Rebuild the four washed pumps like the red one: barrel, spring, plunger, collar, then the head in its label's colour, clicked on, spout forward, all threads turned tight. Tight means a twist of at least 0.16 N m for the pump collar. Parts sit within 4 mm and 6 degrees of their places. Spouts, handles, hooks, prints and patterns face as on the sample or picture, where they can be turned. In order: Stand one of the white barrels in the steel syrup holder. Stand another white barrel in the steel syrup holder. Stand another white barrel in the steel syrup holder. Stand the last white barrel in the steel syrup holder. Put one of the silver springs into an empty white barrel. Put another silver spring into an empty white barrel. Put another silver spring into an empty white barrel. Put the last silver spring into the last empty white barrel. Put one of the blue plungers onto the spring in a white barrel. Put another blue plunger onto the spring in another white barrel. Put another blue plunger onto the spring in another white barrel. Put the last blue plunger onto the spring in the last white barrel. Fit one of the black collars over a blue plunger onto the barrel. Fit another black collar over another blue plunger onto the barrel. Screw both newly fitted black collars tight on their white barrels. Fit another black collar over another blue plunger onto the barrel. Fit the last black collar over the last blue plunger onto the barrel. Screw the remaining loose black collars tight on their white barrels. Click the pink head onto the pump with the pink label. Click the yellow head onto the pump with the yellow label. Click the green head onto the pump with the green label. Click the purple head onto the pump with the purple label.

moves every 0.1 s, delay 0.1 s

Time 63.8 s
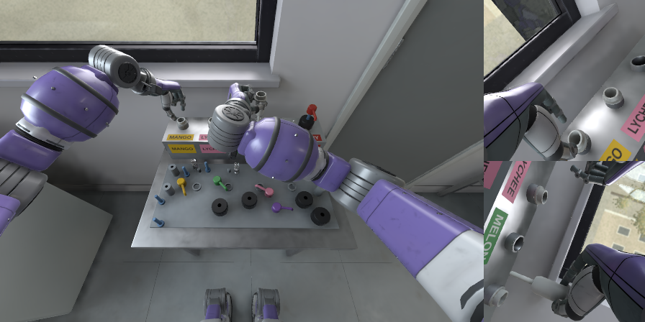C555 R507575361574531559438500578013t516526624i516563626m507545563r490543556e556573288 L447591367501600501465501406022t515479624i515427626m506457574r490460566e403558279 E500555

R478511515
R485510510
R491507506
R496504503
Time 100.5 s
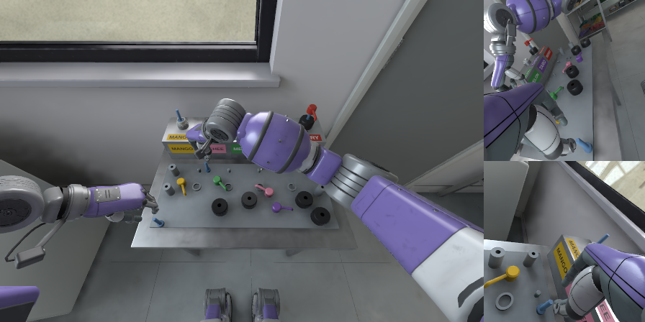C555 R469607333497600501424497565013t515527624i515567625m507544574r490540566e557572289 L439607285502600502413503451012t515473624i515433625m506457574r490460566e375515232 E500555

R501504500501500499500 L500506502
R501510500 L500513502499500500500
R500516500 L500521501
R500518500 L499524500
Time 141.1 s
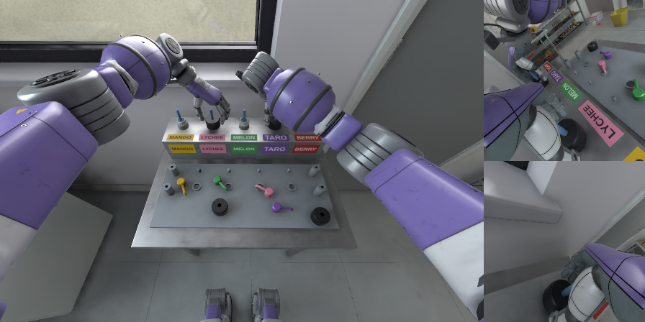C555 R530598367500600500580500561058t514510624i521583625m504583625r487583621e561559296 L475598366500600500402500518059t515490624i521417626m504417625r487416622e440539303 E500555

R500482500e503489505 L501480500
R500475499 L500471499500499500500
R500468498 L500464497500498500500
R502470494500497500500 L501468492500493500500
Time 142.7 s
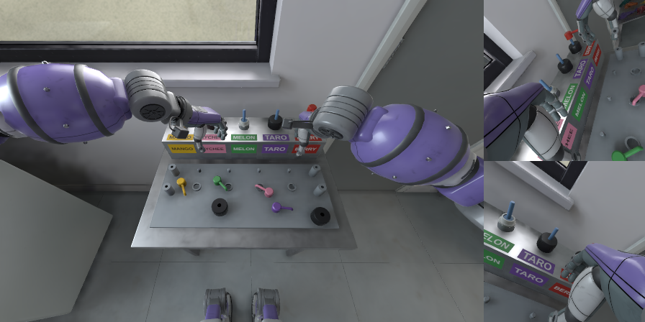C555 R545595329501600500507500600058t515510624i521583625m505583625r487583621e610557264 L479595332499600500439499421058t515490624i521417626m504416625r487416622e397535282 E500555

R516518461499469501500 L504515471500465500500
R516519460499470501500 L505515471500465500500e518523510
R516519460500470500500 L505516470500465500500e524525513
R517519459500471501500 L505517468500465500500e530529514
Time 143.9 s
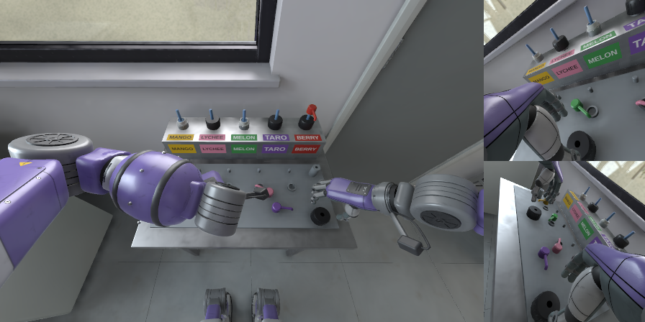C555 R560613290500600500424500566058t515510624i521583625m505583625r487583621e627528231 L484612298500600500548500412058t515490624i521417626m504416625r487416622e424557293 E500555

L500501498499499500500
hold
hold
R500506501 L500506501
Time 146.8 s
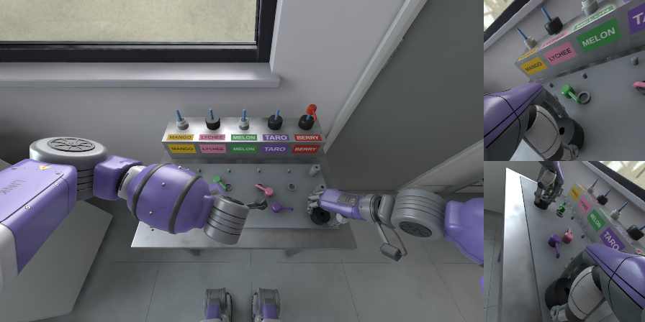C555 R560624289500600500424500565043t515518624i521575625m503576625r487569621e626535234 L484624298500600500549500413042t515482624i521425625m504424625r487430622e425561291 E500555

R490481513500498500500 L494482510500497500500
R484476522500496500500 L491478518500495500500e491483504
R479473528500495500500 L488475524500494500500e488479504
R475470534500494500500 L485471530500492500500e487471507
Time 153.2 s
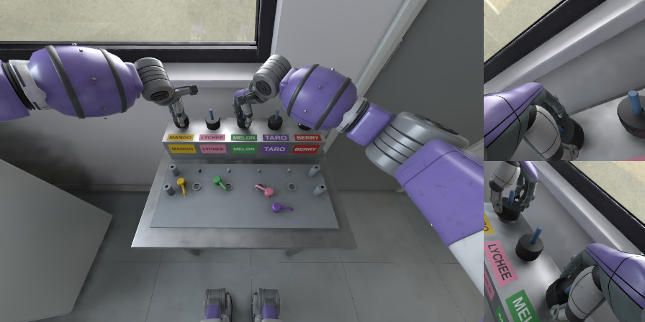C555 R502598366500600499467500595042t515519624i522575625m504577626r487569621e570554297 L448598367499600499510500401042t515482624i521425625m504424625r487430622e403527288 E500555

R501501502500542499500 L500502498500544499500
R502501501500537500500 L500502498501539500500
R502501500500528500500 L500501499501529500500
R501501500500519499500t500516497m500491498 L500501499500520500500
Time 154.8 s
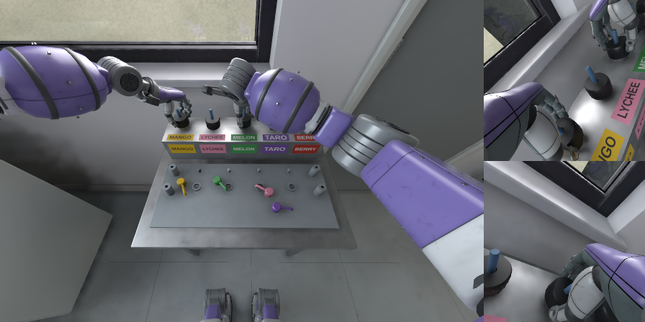C555 R502598366500600500527500596047t516516625i522578626m504579626r487571621e558556298 L448598366500600500449500414047t514485624i521424626m504422625r487428622e399528285 E500555

R500500500t499489500i499510500m500509500r500516500 Lt500510500i500489500m500489500r500484500
Rt499488500i499511500m500510499r500517500 Lt501510500i500488500m500490500r500483500
Rt500492500i499507500
Lr500496499
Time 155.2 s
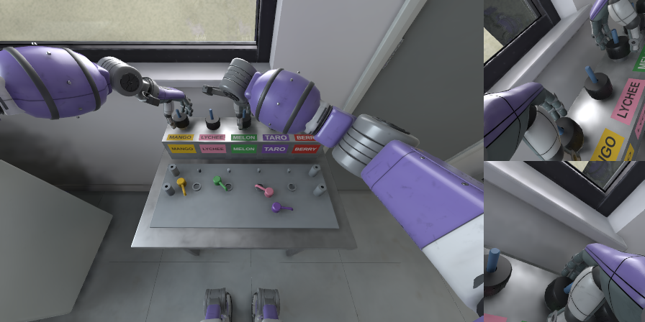C555 R502598366500600500527500596069t515505625i521589626m504589626r487588621e558556298 L448598366500600500449500414068t515495625i521412626m504411625r487411622e399528285 E500555

Rt500499500
R499500499 L500500498
R497499493 L501500490
R496499487 L503499481
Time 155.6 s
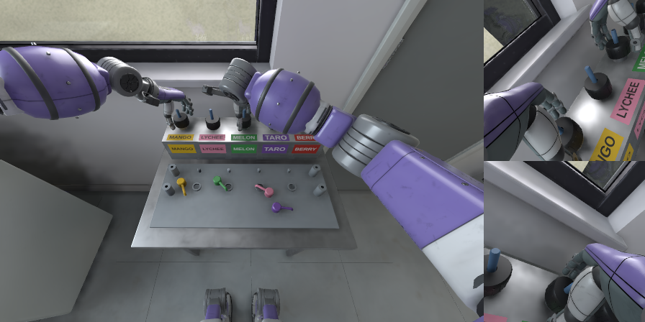C555 R502598365500600500526501596072t515503625i521590626m504591625r487590621e558556298 L448598365500600500449500414072t515497624i521410626m504410625r487409621e398527284 E500555

R506499486 L510499479e492493492
R518500487 L517500480
R521500483i500497500m500498500e526502494 L517500478499500500500
R516500477i499495500 L510500473r501504501
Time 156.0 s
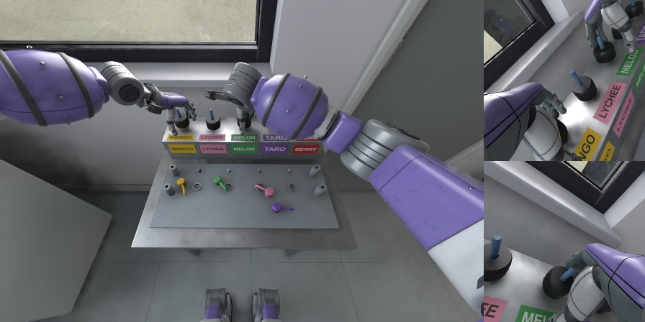C555 R507598358500600500527500596075t515503625i521595625m504591625r487590621e565558296 L453598355500600500449500414072t515497624i521410626m504410625r487405621e395525281 E500555

R503500473i499494500 L497500473r501505501
R491500474i500494500 L486501477r501506501
R481500481i501494501 L477501486r500506500
R474501488 L472501495r499504500
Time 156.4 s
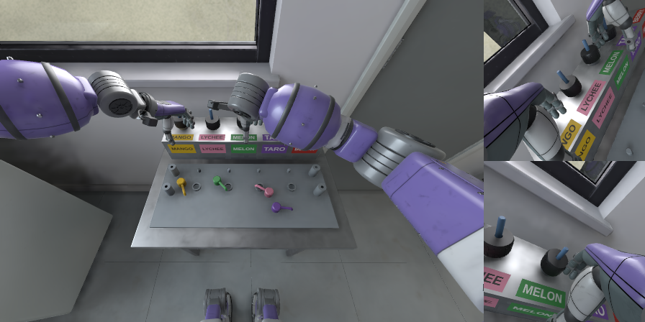C555 R505598350500600500527500596071t515503625i519589625m504590625r487590621e567560295 L449598347500600500449500414072t515497624i521410626m504410625r490410622e389526274 E500555

R470501497 L471501505
R469501505i502501500 L471501513r498499500e498497497
R470501510i501503500 L472502518r498497500
R471502514i500503500m502507501 L473503522m498493501r499497500
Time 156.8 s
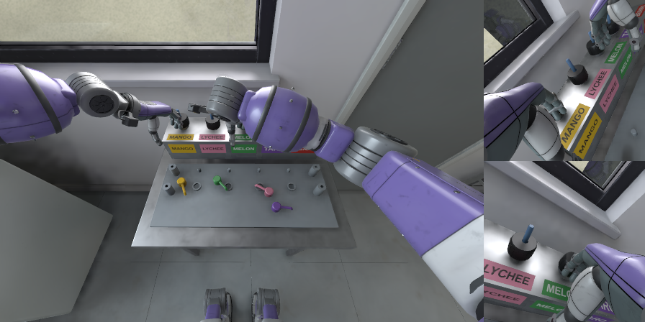C554 R494598350500600500527500596068t515503625i522588626m503583625r487590621e556561297 L438598351500600501449501414068t515497624i521410626m505417625r488412622e387525272 E500555

R477502520m502509501e475491506 L482504526m498490501
R484501524m501508500e478489506 L491501528m499492500
R496501528m500501500r501505500e486490505 L502500529m500499500
R506502529m500498500r500507500 L513501527i500493499m500502500
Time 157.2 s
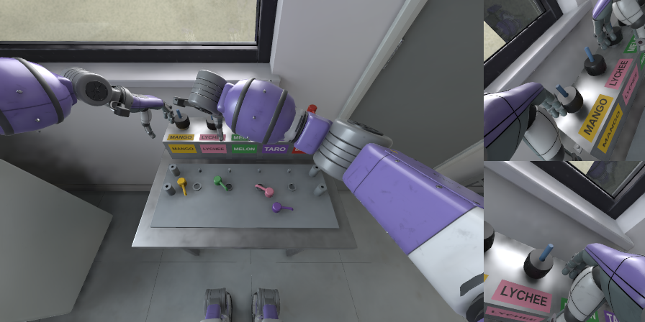C555 R487598358500600500526500596073t515503625i521590626m505593626r488586621e547557299 L433599360500600500450500414071t515497624i520415626m504407625r487410622e391527276 E500555

R518501524r499508500 L523501519i501492499
R525501515r498507500 L529500509i502493499
R531500505r498504500 L531499498i503496500
R531500497r498500500 L530499490i503500500e505492505
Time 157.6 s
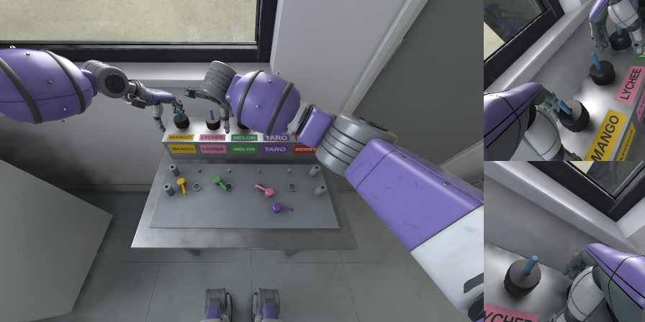C555 R494599364500600499526501597072t515503625i521590626m505591626r488596621e552556299 L443599364500600500450500413075t515497624i520405625m504409626r487410622e396527282 E500555

R530500493r498498501 L527500485i502502501
R528501491r500497500 L525500483i500503501
R524501485m498496500r501497500e527503494 L521500479i499503501m501504500r501500500
R519500479i499496500r501497500 L514500475i499503500
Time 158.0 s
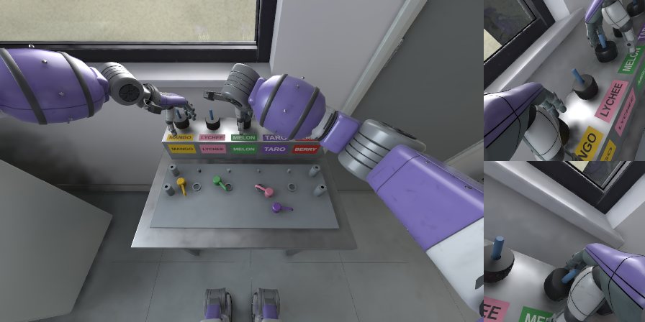C555 R506599360500600500526500596074t515503625i522595625m504590626r487592621e564558296 L453599357500600500450500414073t515497624i522408626m504409626r486405621e396524282 E500555

R508500474m500500499 L502500474m500501500r501505500
R497500473i499494500 L490500475r501506500
R485500478i500494500 L480500482m500499500r500505500
R476500485i501495500 L474501491e487497483
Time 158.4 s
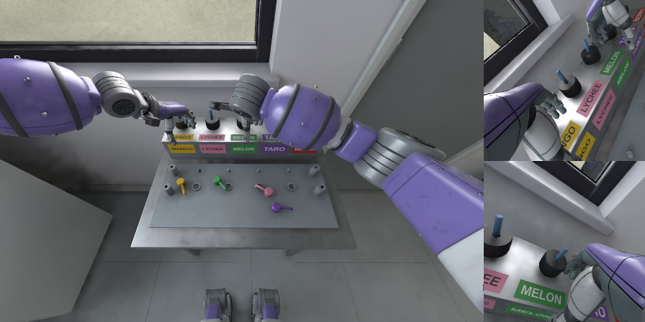C555 R505599350500600500527500596072t515503625i519589625m504590625r488591622e568561294 L449599347500600500449500414072t515497624i521410625m504410626r490410621e390524276 E500555

R471500494 L471501502r498503500
R470501502 L471501511
R470501508i501502501 L472502515r497498501
R469502512500499500500i500503501m502504501e471494507 L473503519m498495500r499497501
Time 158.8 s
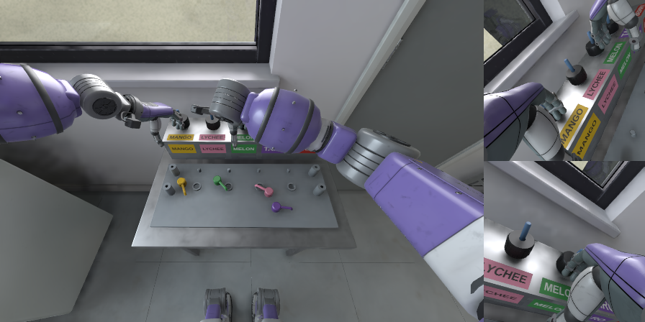C554 R495599350500600500527500596068t515503625i521588625m502585624r488591622e557561297 L440599350500600500449500414068t515497624i521410625m506417625r487412621e387524273 E500555

R473503519i500502500m502507501 L477503525m498491500r500497500
R480503522m502507501 L485503529m498491500
R491501526m501502500r500504500 L497501529
R501501528m500499500r500506500 L508501527i500494500m500501500
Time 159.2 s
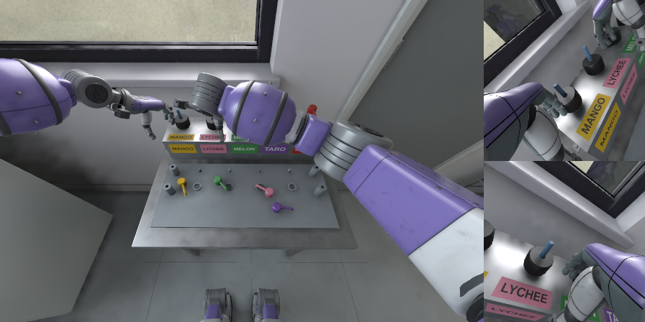C555 R487599356500600500527500596073t515503625i521590625m505592626r488586622e548558298 L433600359500600500449500414070t515497624i520415626m504407625r487409622e391526276 E500555

R513501526r499507500 L519500522i501492499e519499523
R522501520r498507499 L527500514i502492499e517496519
R529500510r498505499 L532499502i502494499e512494513
R531500501r497502500 L530499494i503499500e507494507
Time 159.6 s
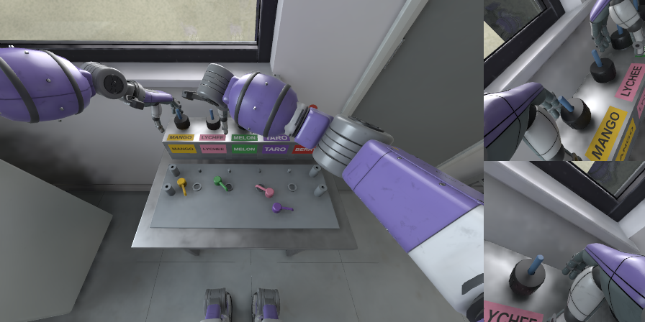C555 R493599364500600500526500596072t515503625i521590625m504591626r488595621e551556298 L442600364500600499450500413074t515497624i520405625m504409625r487409622e397525282 E500555

R525499501r498499500 L520498499
R518497507r500497500 L510498508i501503501
R512497509r501497500 L504498511i500504501
R507498506 L502499508i499503500
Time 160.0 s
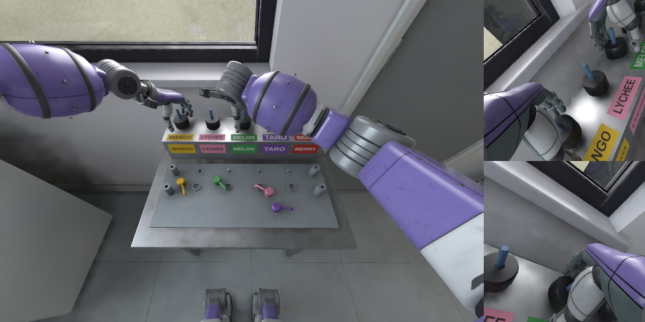C555 R502599366500600500526500596072t515503625i521590625m504591626r487592621e557556298 L447599366500600500449500414073t515497624i522409626m504409625r487409622e400524285 E500555

R503499502r501499501 L501499503
R501500501
Rr500499500
hold
R500500500500499500500t500501500i500497500m500497500r500498500 L500500500500499500500t500497500i500504500m500503500r500503500
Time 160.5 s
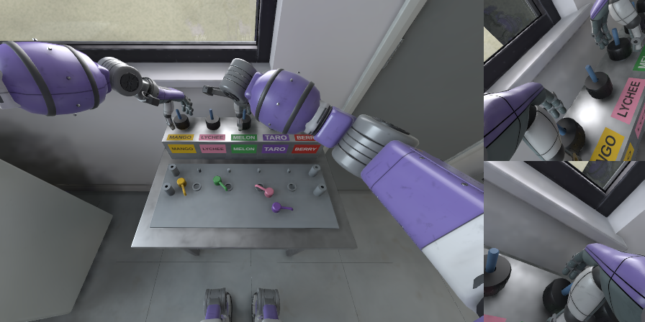C555 R502598367500600500527500596072t515503625i521590625m504591626r488591622e557556298 L448599367500600500449500414072t515497624i521410625m504409625r487409622e400524286 E500555

R500499500500492500500t500507500i500495500m500492500r500493500 L500499500500491500500t500492500i500506500m500508500r500509500
R500498500500483500500t500510500i500495500m500490500r500490500e516496499 L500498500500482500500t500490500i500506500m500510500r500505500
R500498499500475500500t500509500i500495500m500495500r500495500 L501498500500473500500t500496500i500506500m500505500r500505500e502497502
R500499499500469500500t500503500i500495500m500497500r500496500 L501499501500466500500t500496500i500505500m500504500r500504500
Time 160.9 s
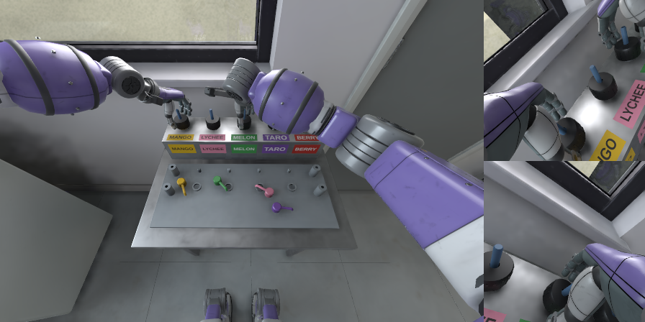C555 R502598367500600500511500599058t515510625i521585625m504582626r488583622e563555298 L447598367500600500465500406057t515489624i521416625m504418625r487416622e401522286 E500555

R500500499500464500500t500498500i500499500m500499500 L500500502500460500500i500503500m500501500
R500500499500459501500t500503499i500498500m500497499 L500499502500455500500t500501500r500501500
R501500499500456501500t500502500i500498500m500499500 L500500502500452500500t500499500i500502500m500501500r500501500e524502518
R501500500500454501500t500505500i500496500m500498500 L500500501500451500500t500492499i500505500m500503499
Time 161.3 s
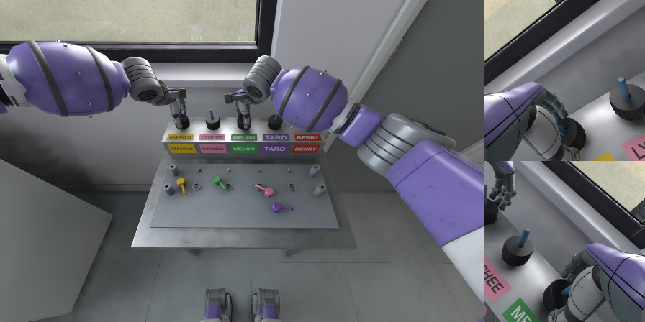C555 R502598366500600500458500591052t515513624i521581625m504580625r488580622e571554296 L448598367500600499522499403053t515487624i521420625m504419625r487419622e406524291 E500555

R501499501500454501500t499500500i500499500m500501500 L499500501500452501500t500499500i500501500m500501500
R501500500500455501500t500499500 L499501501500452501500i500499500e537507521
R500499500500456500500m500501500 L500501501500452500500
R500500500500456500500 L500501500499451500500
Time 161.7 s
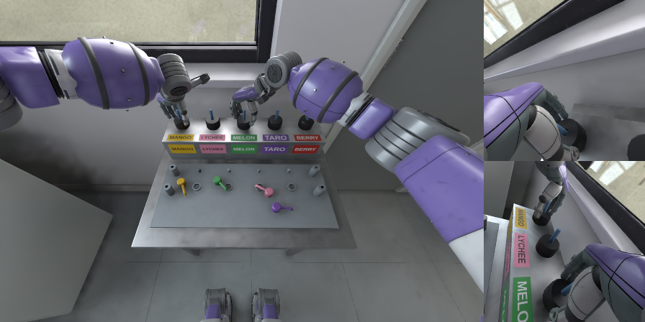C555 R503598366500600500409500540051t515514625i521580625m504580625r488580622e568551298 L447598368500600501584500446050t515486624i521421625m504421625r487420622e421527299 E500555

R500499500500461500500 L500501500499456500500e543506515
R500500500500467500500 L500501499499462500500
R500499500501476500500 L500499500500473501500
R500500499501485500500 L500500499500484500500
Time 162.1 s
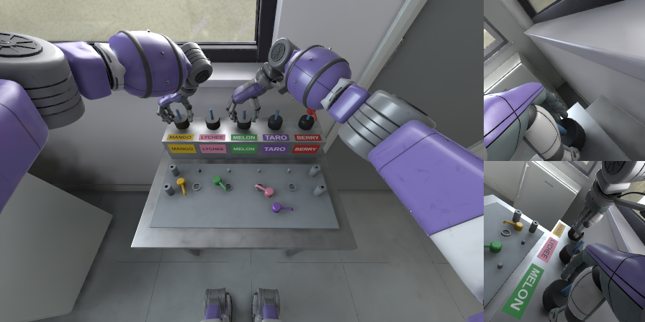C555 R503598366500600500400500498051t515514625i521580625m504580625r488580622e552545303 L447598367501600500600499493050t515486624i521421625m504421625r487420622e436530304 E500555

R501501499500492499500 L500501499500492500500
L500500500
hold
hold
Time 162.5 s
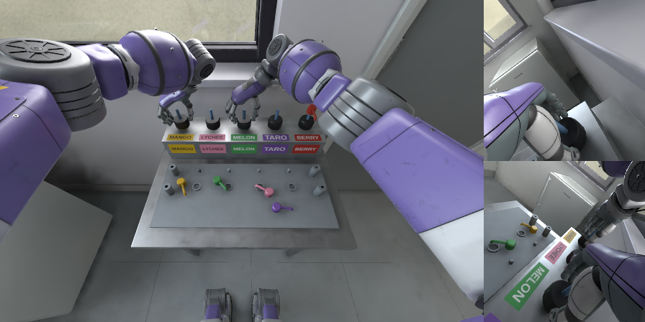C555 R503598366500600500401500487051t515514625i521580625m504580625r488580622e548543303 L447598367500600500600500504050t515486624i521421625m504421625r487420622e438531304 E500555

R501500501500509500500t500501500i500499500m500499500r500499500 L500500501500510500500t500499500i500501500m500501500r500501500
R500500502500520500500t500505500i500495500m500495500r500495500 L500500501500521500500t500495500i500505500m500505500r500505500
R501501501500533500500 L500500500500534500500m500505500e467486492
R499500500501541500500t500505500i500499500m500495500r500495500e550515487 L501500499500543500500t500495500i500504500m500505500r500505500
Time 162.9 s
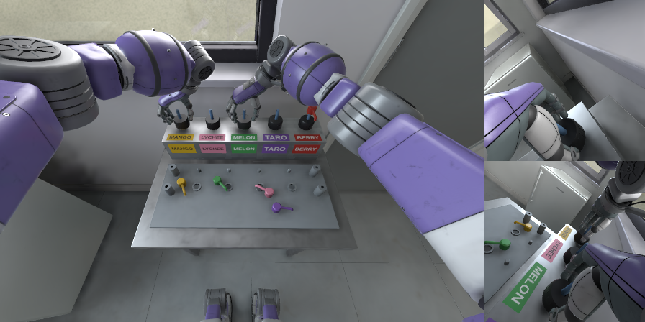C555 R503598366501600500401501513045t515516625i521577625m504577625r488577622e559548301 L447598368500600500597500478045t515484625i521424625m504423626r487424622e430528302 E500555

R499500499500546501500t500500499m500499500r500495500 L501500499500549500500i500502500m500501499r500505500
R499500499500547501500t501507499i500495499m500498499 L501500499500550500500t500487498i500505499m500503499
R499501500500547501500t502515498i499490499m500496499e515508492 L500500499500550500500t500480496i500510498m500505498e460492479
R499501500500549501500t503521496i499488498m500494498 L500500499500551499500t500480496m500506499
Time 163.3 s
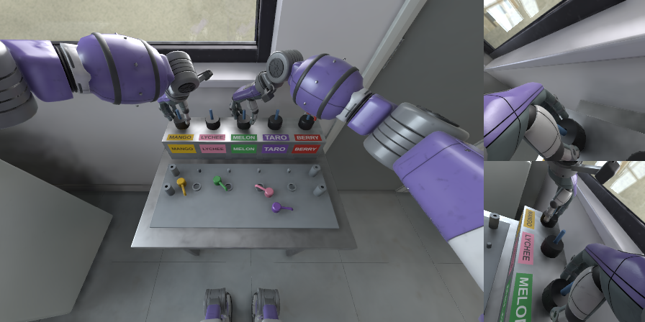C555 R503598366501600500429501570043t514518624i521576625m504576625r488572622e572551297 L447598367499600500560500420043t516482624i521424625m504424625r487428622e414524296 E500555

R499500501500551501500 L500500499500553499500t500479495i500512498m500508498r500502500
R498501501500551500500t503520496i500487498m500492498r500498500 L499500499500553499500e472497480
R499500502500546500500 L499500500500548499500t501480496m501508498e482490485
R499500502500538500500 L499500500500539499500t501481496i499513498
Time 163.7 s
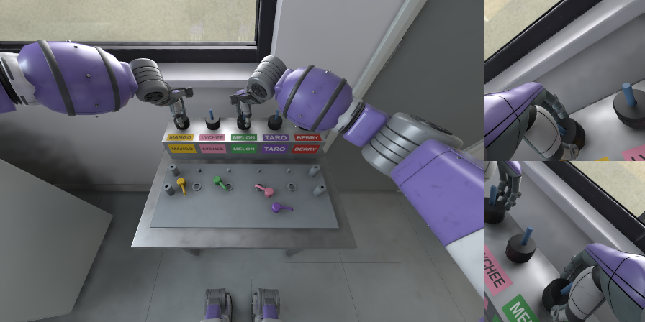C555 R502598366500600500483500599042t514518624i521576625m504576625r488571622e566555297 L448598367499600500498500400042t515481624i521424625m503423625r487430622e402521288 E500555

R499500502500532499500 L499500500500532500500
R499500501500530499500 L499500501500530500500
R500500501500530500500 L499500501500530500500
R500500501500530500500 L499500501500532500500e498528498
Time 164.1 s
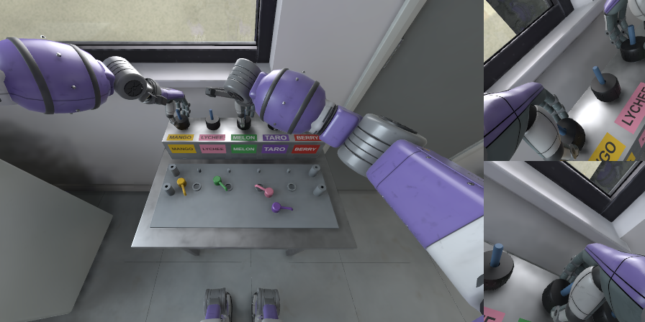C555 R502598367500600500528500596042t514518624i521575625m504575625r488570622e556556299 L447599367500600500453499412043t516482624i521424625m504424625r487430622e400524286 E500555

R500500502500530499500 L499500501500532500500e501535499
R500500502499535499500e461491504 L499499501500537500500e511538505
R500501501499542500500e453481505 L499500501500544500500e525534515
R500501501499543499500e450471504 L499500500500546500500t498479496i500512498
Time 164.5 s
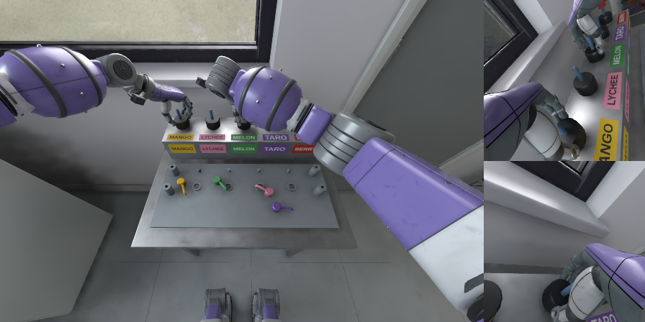C555 R502598367499600500568500573042t513518624i521575625m504575625r488570622e541552300 L447598367499600500417499444043t517482624i521424625m504424625r487430622e405538288 E500555

R500501501499539499500t505521496i499489498m500494499e447468500 L499500500500542500500
R501500501500531499500 L500500500500533500500
R501500500500522500500t508521496e460479493 L500499500499522500500
R501500500500512500500 L500499500499512500500
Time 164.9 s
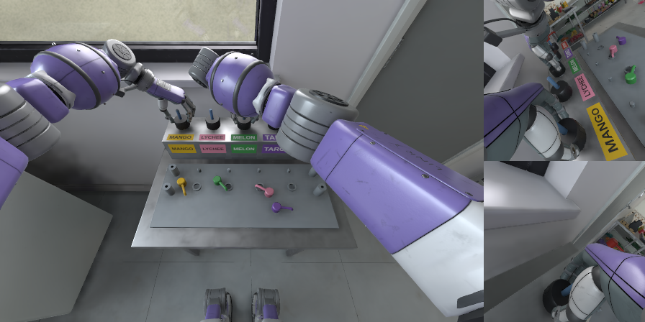C555 R503598367500600500595500532042t513518624i521575625m503575625r488570622e523542299 L447599367501600501400501494043t516482624i521424625m504424625r487430622e420540298 E500555

hold
hold
hold
R500499502500491500500t503511498i500494499m500497499e520500507 L501500501500493501500t500490498i500506499m500504499
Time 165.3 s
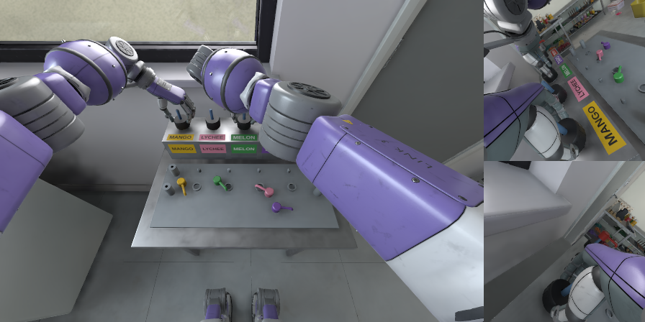C555 R503598367500600501597500525042t514518624i521575625m503575625r488570622e521541299 L447598366501600500400501501043t515482624i521424625m504424625r487430622e423539299 E500555

R500500502499481500500t500499500i500499500m500499500 L501500501500485501500t501500500i500500501m500501500
R500500501499469500500i500501500m500501500r500501500 L501500501500477500500t500501500i500499500m500499500r500499500
R500501500499460500500t499499500i500502500m501502500r500502500e560503510 L500500501500471500500t500501500i500498500m500498500r500498500
R500501498499453500500t499499500i500503500m500502500r500503500 L500500500500466500500t500501500i500497500m500497500r500497500
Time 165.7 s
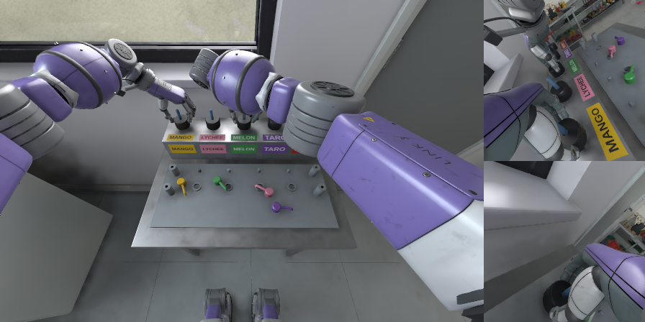C555 R502598368500600501584499554045t515516624i520576625m503576626r488570622e540543303 L447599367500600500403500477046t515485625i522423626m504423625r487430622e411540292 E500555

R501500497499450500500t499498500i500503500m500503500r500504500 L501499499500462499500t500502500i500497500m500497500r500496500
R501499497499450500500t499498500m500503500 L501499499500461499500t500502500i500497500
R500500498499451500500 L502500500500462499500t500502500i500499500r500495500e482484487
R500500499499452500500r500505500 L502500501500462499500t500501500i499500500r500494500
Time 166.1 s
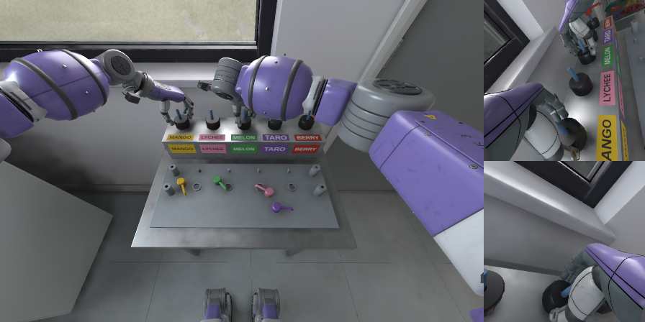C555 R502598367500600501530499595051t514513625i520579625m503580626r488574622e561542302 L447598367499600500428499431051t515486625i522419626m504420625r487426622e400536285 E500555

R501500499499453500500t501500500r500506500 L501500500500462499500e493493495
R501500499500455501500t501501500m501500500 L501500500500463500500
R500500500500455501500 L500500501500463500500t500499500
R501499500500454501500t500501500 L500499502501463500500
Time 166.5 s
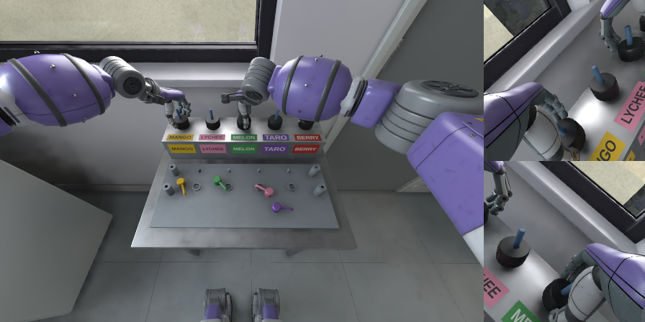C555 R502598366500600500465500594051t515513625i520579625m504580626r488580622e573541300 L448598366500600499472499404052t515487625i521420626m504420625r487420622e399534284 E500555

R501499500500456500500i501500500 L500500502501466500500
R501499501500458500500 L500500502500470500500
R500499501500460501500 L500500501500473500500
R501500500500464501500 L499500501500477500500
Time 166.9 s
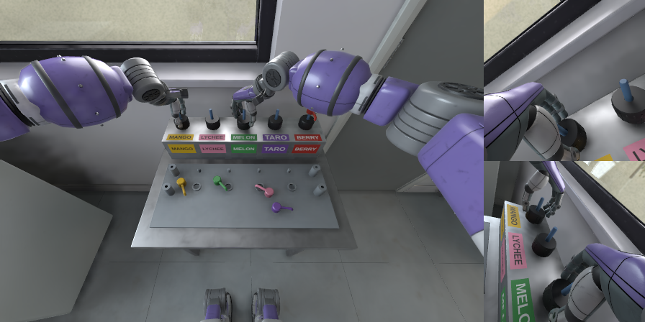C555 R503598366501600500417500556051t515514625i521579625m504580626r488580622e572543300 L447598367500600500519500402051t515486625i521420626m504420625r487420622e403536287 E500555

R500500500500471500500 L500500500500482500500
R500500500500480500500 L500500500500487500500
R500500500500490500500 L500500500500492500500
hold
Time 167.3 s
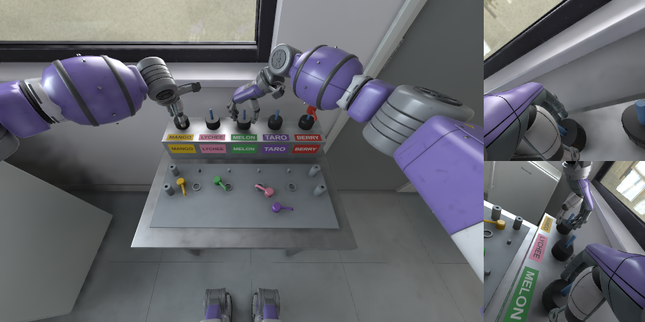C555 R503598366499600500403499523051t515514625i521579625m504580626r488580622e565544301 L447598367500600500541500409051t515486625i521420626m504420625r487420622e406537290 E500555

hold
hold
R500500500500509499500t500504500i500497500m500496500r500497500 L500501500500507500500t500496500i500504500m500504500r500503500
R500500500500520499500t500505500i500495500m500495500r500495500e517494497 L500501500500514500500t500495500i500505500m500505500r500505500
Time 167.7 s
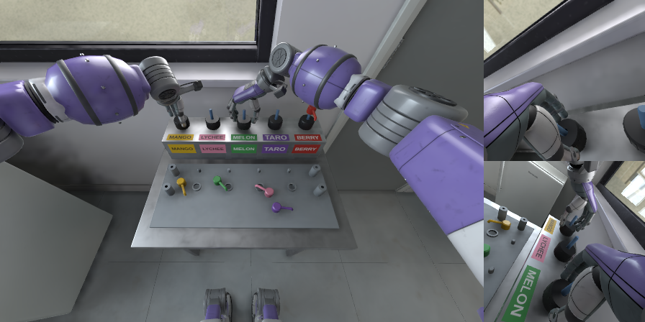C555 R503598366500600500403500523051t515514625i521579625m504580626r488580622e566544301 L447598367500600500542500409051t515486625i521420626m504420625r487420622e406537289 E500555

R500500500500531499500t500505500i500495500m500495500r500495500 L500501499500521500500t500495500i500505500m500505500r500505500
R499500500500537500500t500501500i500499500m500499500r500495500 L499500499500525500500t500501500i500506500m500505500r500505500
R499501500500542500500t501508499i499496499m500497499r500495500e514502495 L499501499500528500500t499499500i500502500m500501500r500506500e487495490
R500500501500543500500t502516497i499492498m500494498 L500501499500529500500t499491499i500505499m500502499
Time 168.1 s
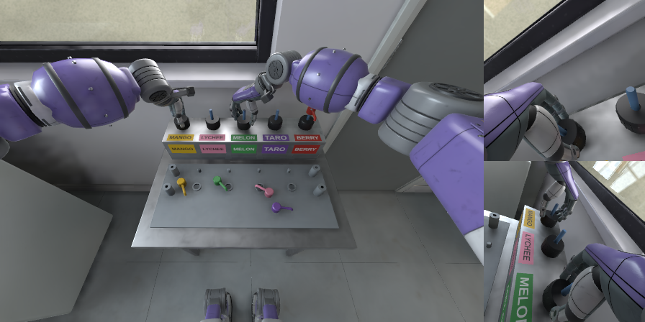C555 R503599366501600500422501563045t514517625i522577626m504577626r488574622e574542299 L447599367500600500513500401045t516485625i521425626m504425626r487427622e401536286 E500555

R499500501501546501500t503520496i499488498m500493498 L500501499499532500500t500482497i500509498m500504499
R499499501501550501500 L500500498499535500500t501478495i500512497m500506498
R500499503501554500500t507520496i499488498m500491498r500499500 L499500499500536500500
R503499504500556499500i498490498r500497499 L500500500501536500500t499480495i500514497m501508498r500501500
